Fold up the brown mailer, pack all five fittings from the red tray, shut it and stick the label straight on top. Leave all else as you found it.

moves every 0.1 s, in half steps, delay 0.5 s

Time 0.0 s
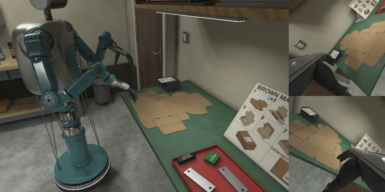C527 R462625486500600500600500507096t515488623i521606624m504606625e377609465 L454604582500600500400500493096t515512623i521394624m504394625e394606618

hold
B500497501
B502490505
B504480509
B505469513
B507459517
B509452521
B510446524
B511441526
B512437528
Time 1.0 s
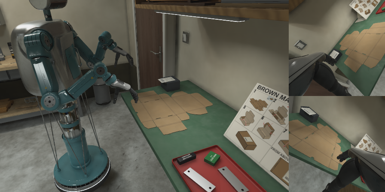C527 R465625483500600500600500509096t515488623i521606624m504606625e379609461 L455604578500600500400500491096t515512623i521394624m504394625e394606614

B512435529
B512434529
B512436528
B512439527
B511444525
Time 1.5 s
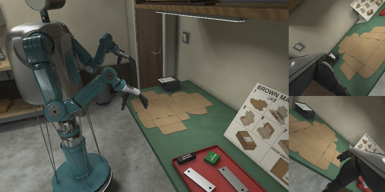C527 R481625463500600500598500518096t515488623i521606624m504606625e399609432 L462604557500600500402500482096t515512623i521394624m504394625e398606586

B509450522
B508457519
B506465516
B504474512
B503485507
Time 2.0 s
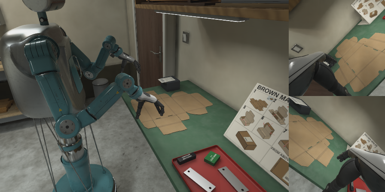C527 R500625444500600500596500529096t515488623i521606624m504606625e421609404 L471604535500600500404500471096t515512623i521394624m504394625e404606558

B501494502
hold
hold
hold
hold
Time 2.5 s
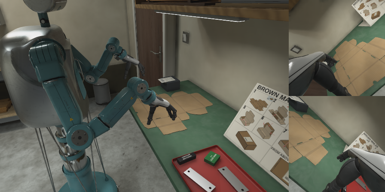C527 R510625436500600500594500534096t515488623i521606624m504606625e433609393 L477604525500600500406500466096t515512623i521394624m504394625e408606545

hold
Lt500504499i500495498m500498499
Lt497512494i500486493m500491495
Lt501519488i500483489m500485490
Lt503519486i500481485m500484488
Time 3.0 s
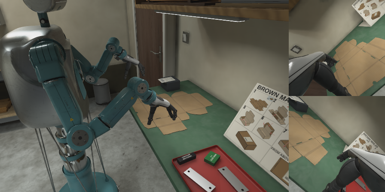C527 R510625435500600500594500534096t515488623i521606624m504606625e434609391 L477604525500600500406500466096t515512623i521394624m504394625e408606544

Lt501513489m500485488
Lt500506494m500490492
Lt497502498
Lt499501499
hold
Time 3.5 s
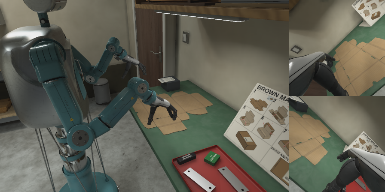C527 R510625435500600500594500534096t515488623i521606624m504606625e434609391 L477604525500600500406500466096t515527615i521381617m504382618e408606543

Rt500496499i500505498m500502499
Rt500488495i500514493m500509495
Rt499482489i500519488m500513491
Rt501481486i500518486m500520485
Rt501487488i500513489
Ri500507493m500510492
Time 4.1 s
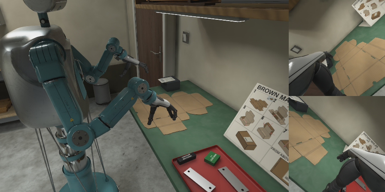C527 R510625435500600500594500534096t515488623i521606624m504606625e434609391 L477604525500600500406500466096t515536607i521370607m504370608e408606543

Rt499497497
Rt499499499
R504498505t500503502i500494504m500497503 L506500504t501497503i500504503m500503503
R518488525499498503500t500509507i500488509m500491508 L523498521499504503500t501491508i500510508m500509508e516482530
R536476549498496505500t500511509i500487510m500488510 L545496541500508504500t500488509i500512510m500512510e530464561
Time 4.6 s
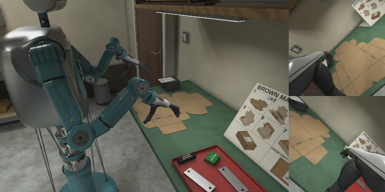C527 R510625435500600500594500534096t516465608i521629609m504628610e434609391 L477604525500600500406500466096t515536607i521370607m504370608e408606543

R553466572496492506500t500509508i500489509m500488509 L566494561498510507500t500489507i500512509m500512509e538446582
R564460585497492508500t500507505i500488508m500488508 L580494570497512508500t500492504i500513508m500513508e541430585
R569454592497492508500t500505503i500491505m500488507 L587490576497514510500t500495503i500512507m500512507e540416583
R570452595497490508500t500504502i500492504m500494503 L590490579497514510500t500497502i500505503m500505503e542418559
R569452598497490508500t500505503m500495502 L591490583497512508500t500497502i500504502m500504502
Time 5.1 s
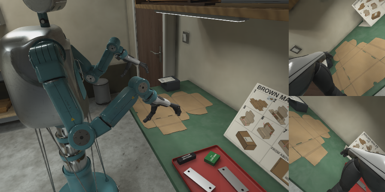C527 R511624437499600500594501534096t515467609i521624612m504627612e436608393 L478604526499600500406499467096t515533610i521374611m504373612e410605546

R568454596498490507500t500507504m500498501 L591494581496514506500t500494503i500503501
R564458591498492505500t500502500i500496501e563414575 L586498574498514505500t500497502i500501501m500501501
R562466584498492505500t500499499i500499500e553408567 L579506566498512507500t500491502i500506502m500505501
R555496571498494505500t500504502i500501500e535422564 L563528553500510504500t500499501i500498499m500501500
R546536560500494504500t500515505i500494502m500495501 L545558539501508502500t500501500
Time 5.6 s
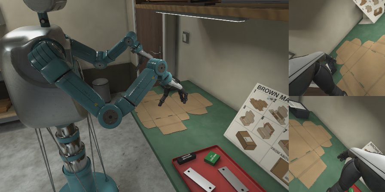C527 R527613459492600496591509541096t515479619i521608623m504608624e459598412 L498602544490600499403491478096t515520619i521391623m504391624e420586565

R528558539t500502501i500501500m500499500 L526570522500504500500t500500501m500498500
R513560517t500499500m500501500 L512562508
R503544503 L504540500t500498501
R500522500t500499500
L500504500
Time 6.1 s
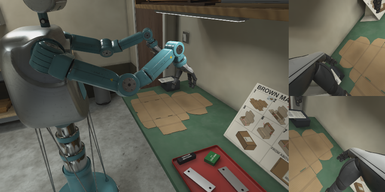C527 R544606483485598491586517547096t515485622i521605624m504606625e476573436 L519605564483598498402482489096t515513622i521398625m504395625e434566561

hold
hold
R499502498 L500502500
R500512500e501510502 L500512500e503510497
R500528500e501528504 L500528500e503532497
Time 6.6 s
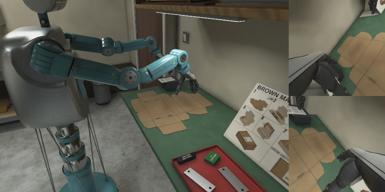C527 R547616486485598492586517548096t515487623i521606624m504606625e475574439 L522616566483598498402483490096t515512623i521398625m504393625e435566558

R501544502e502544506 L502544499e504548499
R500552500498500501500e501554504 L502552499e504556499
R502546499e503552503 L502546499e503554501
R500540500e504550500 L500540500e501554504
R500538500e504550500 L498540501501500502500e502554506
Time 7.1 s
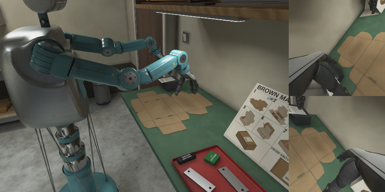C527 R547617486485599492586517548096t515488623i521606624m504606625e475575438 L522617566483599498402483490096t515512623i521398625m504393625e435567558

R500542500e504554499 L500540500e502556506
R502544499e504556499 L502542499e502560506
R502542499e504556500 L500542500e502562506
R500542500e504556500 L500542500e501562504
R498542501e504558500 L500542500e501562504
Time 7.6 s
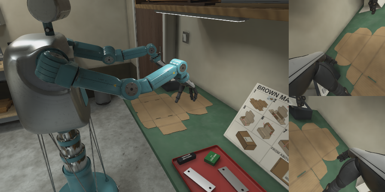C527 R547630487485598491586518548096t515488623i521606624m504606625e475590439 L522630566483598498402483490096t515512623i521398625m504393625e435583558

R499536498e504558500 L500536500e502562506
R500520500e504546500 L498520501e502550506
L500504500499500498500e501526502
R500496500 L500498500
hold
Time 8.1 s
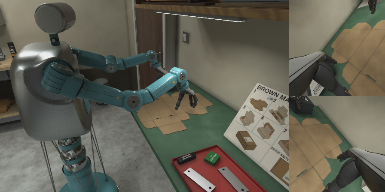C527 R547641487485598491586518548096t515488623i521606624m504606625e476605439 L522641566482598498402482490096t515512623i521398625m504393625e436599560

hold
hold
R498526501 L498526501
R496546501502498499500 L496546501
R496554501 L496554501
